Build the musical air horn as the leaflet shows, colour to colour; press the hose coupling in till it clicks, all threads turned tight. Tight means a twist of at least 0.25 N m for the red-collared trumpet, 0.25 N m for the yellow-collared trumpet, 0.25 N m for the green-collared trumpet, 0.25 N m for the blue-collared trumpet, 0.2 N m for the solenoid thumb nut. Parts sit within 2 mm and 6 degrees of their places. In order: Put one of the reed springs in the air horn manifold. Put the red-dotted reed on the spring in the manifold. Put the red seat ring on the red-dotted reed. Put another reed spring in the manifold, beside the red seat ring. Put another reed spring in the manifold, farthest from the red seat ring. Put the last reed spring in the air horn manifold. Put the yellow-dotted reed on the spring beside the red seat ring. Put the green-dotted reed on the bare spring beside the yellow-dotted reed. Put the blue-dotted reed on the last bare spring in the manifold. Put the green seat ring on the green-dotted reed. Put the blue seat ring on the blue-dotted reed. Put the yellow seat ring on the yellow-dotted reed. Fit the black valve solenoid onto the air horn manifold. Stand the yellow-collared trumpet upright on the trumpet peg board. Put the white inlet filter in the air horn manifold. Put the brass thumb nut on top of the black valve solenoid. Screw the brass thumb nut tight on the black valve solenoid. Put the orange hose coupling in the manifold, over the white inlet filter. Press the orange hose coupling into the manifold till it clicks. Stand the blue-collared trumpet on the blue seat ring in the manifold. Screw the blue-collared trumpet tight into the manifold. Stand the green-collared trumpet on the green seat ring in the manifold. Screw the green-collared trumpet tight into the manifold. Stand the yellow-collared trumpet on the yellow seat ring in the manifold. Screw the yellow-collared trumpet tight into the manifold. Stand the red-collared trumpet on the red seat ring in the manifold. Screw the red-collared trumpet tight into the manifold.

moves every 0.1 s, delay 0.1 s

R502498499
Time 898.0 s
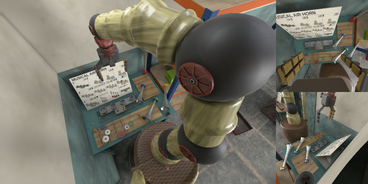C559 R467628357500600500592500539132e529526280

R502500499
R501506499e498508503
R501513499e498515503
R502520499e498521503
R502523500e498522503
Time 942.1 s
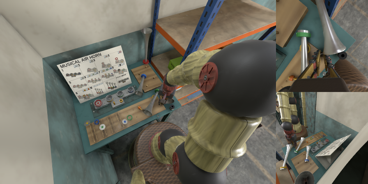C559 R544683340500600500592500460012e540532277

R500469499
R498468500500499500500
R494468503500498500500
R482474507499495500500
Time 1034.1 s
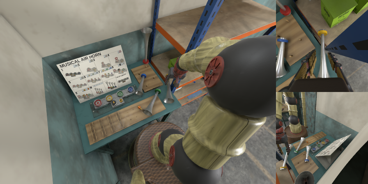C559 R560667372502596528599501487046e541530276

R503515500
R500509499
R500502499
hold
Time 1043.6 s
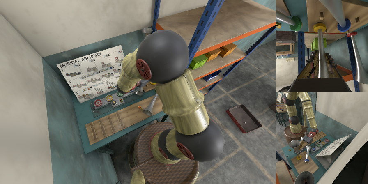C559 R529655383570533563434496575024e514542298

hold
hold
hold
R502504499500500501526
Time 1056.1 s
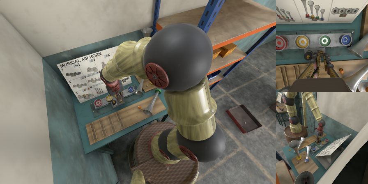C559 R471676343508600504589491544010e518533288

hold
hold
R500499499
R500500499
R501501500
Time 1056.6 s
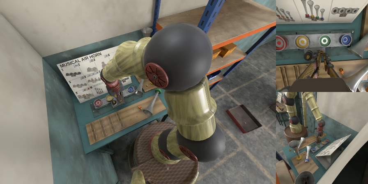C559 R471676343508600504589491544010e518533288

R501502500
hold
hold
R501500499
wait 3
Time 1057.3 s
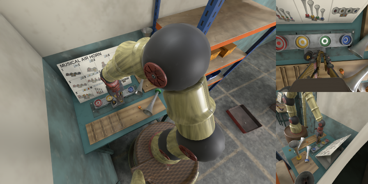C559 R471677343508600504589491544010e517533289

R502500499
hold
R502500500
R501500500
hold
R500500499
hold
R501500498
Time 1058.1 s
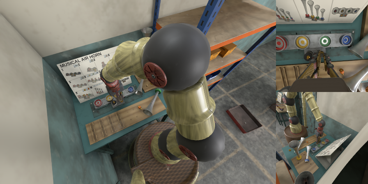C559 R470677343508600504589491544010e517533289

R502500498
R503500498
R503500499
R502501500
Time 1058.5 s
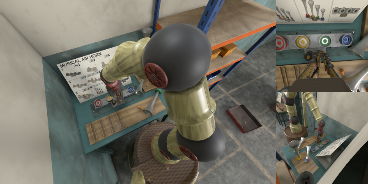C559 R471677343508600504589491544010e517533288

hold
hold
R501501500500500500509
hold
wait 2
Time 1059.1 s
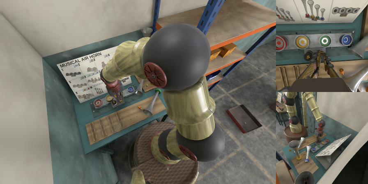C559 R471677343508600504589491544010e517533289

hold
hold
R502498499
hold
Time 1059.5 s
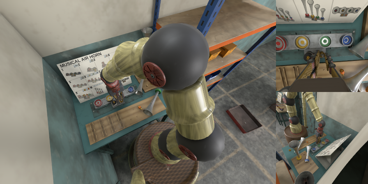C559 R471677343508600504589491544019e517534289

hold
hold
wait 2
R501493500499494502507
R502488500498487503500
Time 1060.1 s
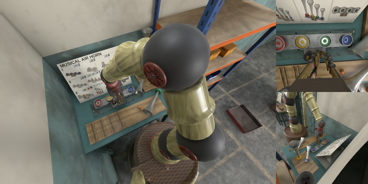C559 R471677343508600504589491544019e517533289

R503488500498479505500
R503492500498473506500
R503495501498469507500
R502496501498468507500
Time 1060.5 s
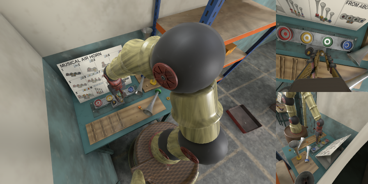C559 R471674343501600502574498567025e521532286

R502497500499468508500
R503498500500469508500
R503497500501469508500
R503497501502469508500
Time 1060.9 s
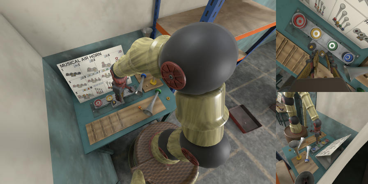C559 R472673343490599498536506593026e525531286

R503497501503468509500
R503498500504469509500
R502497500504474508500
R502498500503480506500
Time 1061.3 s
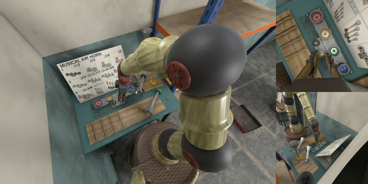C559 R472673344479598494491504600026e528532285

R502498500502489504500
hold
R501499499500499500500
hold
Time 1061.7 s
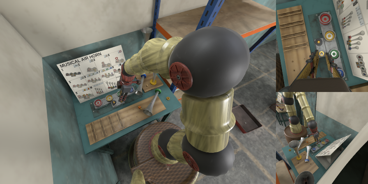C559 R473672344474596493473500596026e529532285

R501499500500500500500
hold
hold
hold
